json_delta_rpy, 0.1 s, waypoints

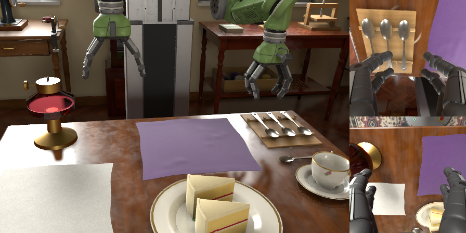R 398 -199 961, 0 0 -100, 0 100 0, 126, tips 18 -74 147, 18 74 147, -18 74 147, -18 -74 147. L 423 235 889, 0 0 -100, 0 -100 0, 55, tips 18 36 147, 18 -36 147, -18 -36 147, -18 36 147. Base. Camera 1274 -225 1247, -88 20 -43, 20 98 3

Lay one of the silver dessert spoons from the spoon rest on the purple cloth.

{"right": {"position": {"x": 3.6, "y": 1.8, "z": -1.8}, "rotation": {"roll": -0.1, "pitch": 0.1, "yaw": 0.0}}, "left": {"position": {"x": 3.3, "y": 1.6, "z": -1.6}, "rotation": {"roll": -0.1, "pitch": 0.1, "yaw": 0.0}, "thumb": {"thumb_x": 0.0, "thumb_y": 1.0, "thumb_z": 0.0}, "index": {"index_x": 0.0, "index_y": -0.4, "index_z": 0.0}, "middle": {"middle_x": 0.0, "middle_y": -0.4, "middle_z": 0.0}, "ring": {"ring_x": 0.0, "ring_y": 0.4, "ring_z": 0.0}}, "base": {"forward": 1.5, "left": 0.8, "turn_left": 0.0}}
